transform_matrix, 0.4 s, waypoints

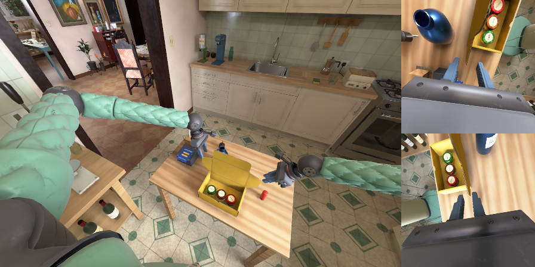R 607 -155 981, 9 54 -84, 99 -17 -1, 19. L 663 183 984, -5 -26 -97, -99 17 1, 41. Base. Camera 144 26 1623, 70 23 -67, 31 -95 0
right matrix: 0.143 0.986 0.087 0.607 0.823 -0.167 0.542 -0.155 0.549 -0.006 -0.836 0.981; gripper: 0.019
left matrix: -0.160 -0.986 -0.050 0.663 -0.952 0.168 -0.257 0.183 0.261 0.007 -0.965 0.984; gripper: 0.041
base: 0.000 0.000 0.000

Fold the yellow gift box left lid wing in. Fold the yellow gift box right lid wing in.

right matrix: 0.143 0.986 0.089 0.606 0.823 -0.169 0.543 -0.155 0.550 -0.005 -0.835 0.982
left matrix: -0.162 -0.986 -0.048 0.662 -0.952 0.169 -0.255 0.184 0.259 0.005 -0.966 0.985; gripper: 0.034
